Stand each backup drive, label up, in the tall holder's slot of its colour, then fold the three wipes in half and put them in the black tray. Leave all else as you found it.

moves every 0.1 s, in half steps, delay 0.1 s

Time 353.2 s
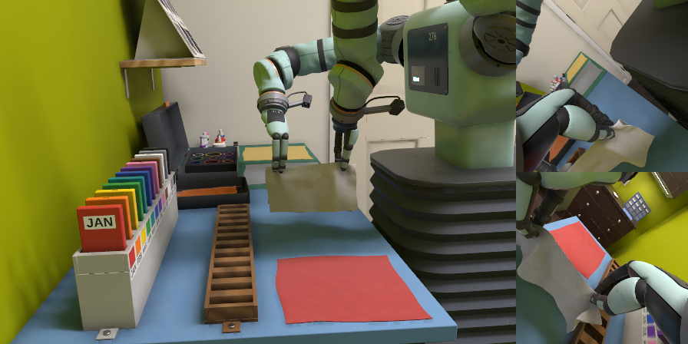C514 R506549454495600500501500400000t516539602i517551604m505541605e517499549 L538549454495600500501500400000t512467606i518457606m504458606e536440398

R483494524 L483494520504500503500
R481496525500500504500 L482496522504500503500
R478496528 L479496526504498503500
R477496531500500504500 L478496528504500505500
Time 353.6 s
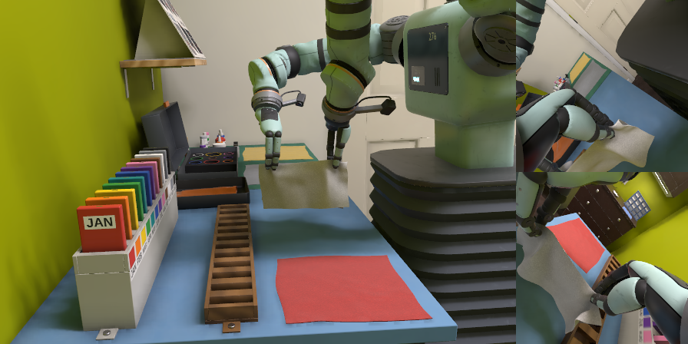C514 R502549459493600500501500400000t516539602i517551604m505541605e518498553 L534548458493600502501502400000t512467606i518457606m504458606e535441398

R474496537500500504500 L473496531503500505500
R471496541501500506500 L470496535501500506500
R469496542501500506500 L469496537502500508500
R467496543499500507500 L467496538502500508500
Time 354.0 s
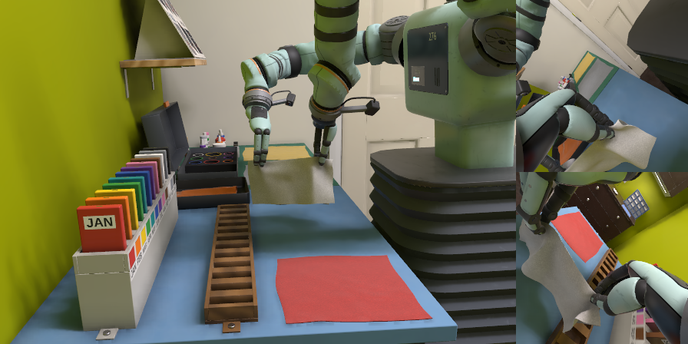C514 R496548467490599500501500400000t516539602i517551604m505541605e520498559 L528548465490599504501504400000t512467606i518457606m504458606e533442403

R465496542499500507500 L466496535502498508500
R464496540502500508500 L465496533502498508500
R462496536502500508500 L464498531502500508500
R462496532500500509500 L462498527503500510500
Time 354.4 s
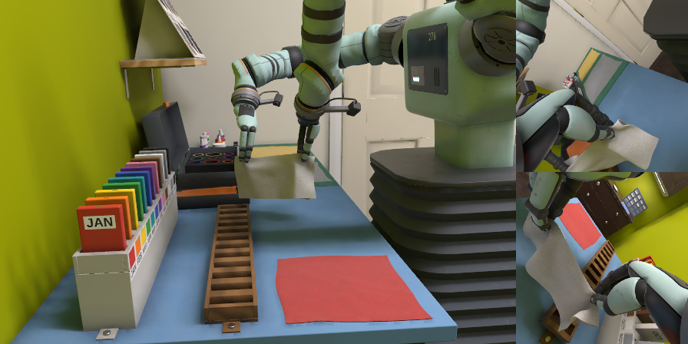C514 R487548477484599500501500400000t516539602i517551604m505541605e523498565 L520548473484599505501505400000t512467606i518457606m504458606e532443410

R461498530500500509500 L461496526503500510500
R458498527500500509500 L460496524503500510500
R455496526501500511500 L457498521503498510500
R454498525501500511500 L453498518503498510500
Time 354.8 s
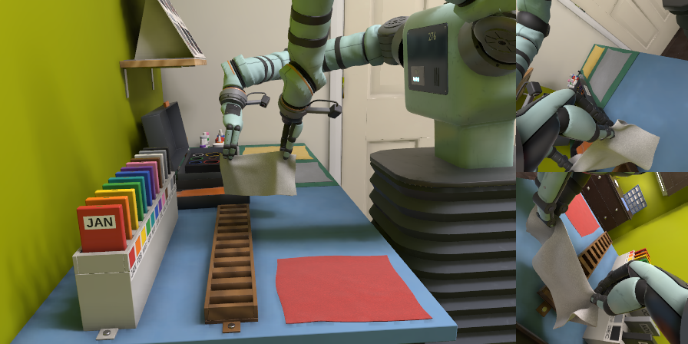C514 R478548484478598499501500400000t516539602i517551604m505541605e524499568 L510548479478597506500506400000t512467606i518457606m504458606e530446414

R453498523501502511500 L452498517503500510500
R452496519501502511500 L452498515503500512500
R455496513501500511500 L454498511503498510500
R458498509500500509500 L459496507503498510500
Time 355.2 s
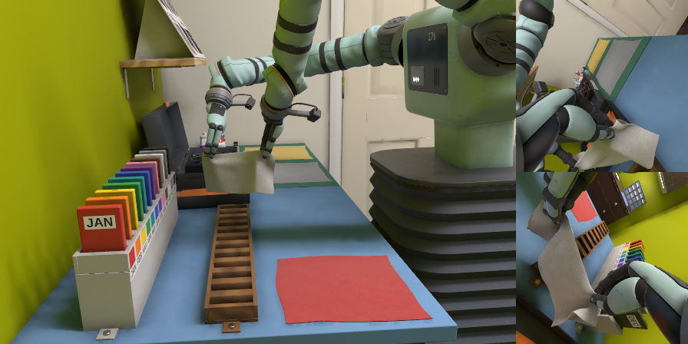C514 R467548489471596500501500400000t516539602i517551604m505541605e524500567 L499548484471595508501508400000t512467606i518457606m504458606e528450415

R460498504500500509500 L461498501503500510500
R461498501501500511500 L462498499503498510500
R462498499501500511500 L462500496503498510500
R463500498500500509500 L463502498502498508500
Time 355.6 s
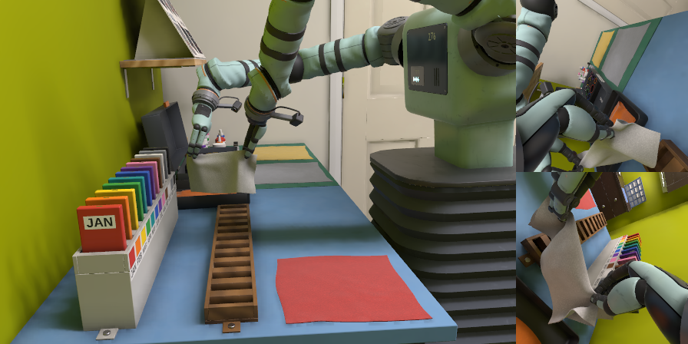C514 R457548491465594500501500400000t516539602i517551604m505541605e523502563 L489548485465593509501510400000t511467606i518457606m504458606e526455414

R463502498499500507500 L466502499504498507500
R466502499501500506500 L468502498504498507500
R472502498501498506500 L474504497
R477504498 L480506496502498504500
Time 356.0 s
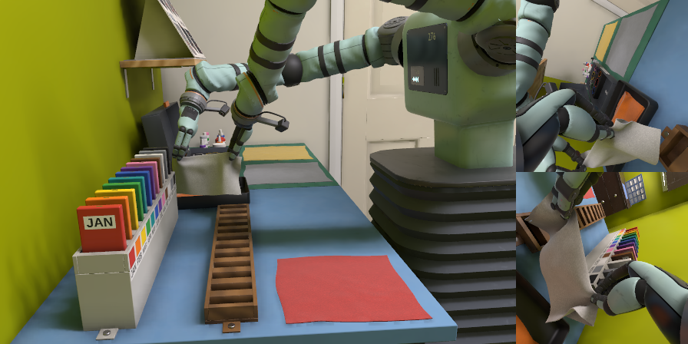C514 R449549491461592499501500400000t516539602i517551604m505541605e521504558 L481549486461592510502511401000t511467606i518457606m504458606e524460413

R482512500 L483510497
R488518497501498502500 L487518500501498502500
R490522498 L491524500498496501500
R493524499501498502500 L496524502
